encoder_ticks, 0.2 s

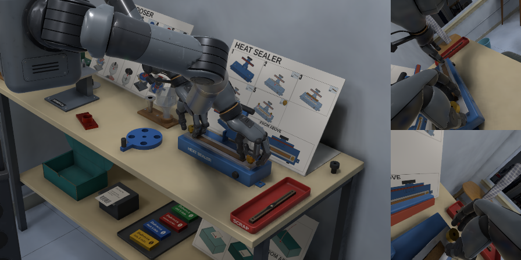R joints 70 30 -109 82 46 -75 140, 592 -120 77, 1 -1 -100, 63 -77 1, 36, tips 17 20 124, 26 73 125, 6 73 124, -13 40 67. L joints 66 54 -109 101 69 -10 1, 499 94 75, -1 -1 -100, -36 93 0, 36, tips 17 -21 124, 26 -73 125, 6 -73 125, -13 -40 67. Torso joints 795. Base. Camera -170 -1378 1001, 37 79 -50, 91 -41 2
2841,2390,810,2984,2566,1197,3642,36,17,20,124,26,73,125,6,73,124,-13,40,67,2803,2663,812,3194,2834,1940,2063,36,17,-21,124,26,-73,125,6,-73,125,-13,-40,67,795,0,0,2048

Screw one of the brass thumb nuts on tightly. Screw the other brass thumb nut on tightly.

2856,2423,770,3022,2509,1266,3598,36,17,20,124,26,73,125,6,72,125,-13,40,67,2614,2688,1006,3208,2574,1834,2265,37,17,-21,124,26,-73,125,6,-74,125,-13,-40,66,796,0,0,2048
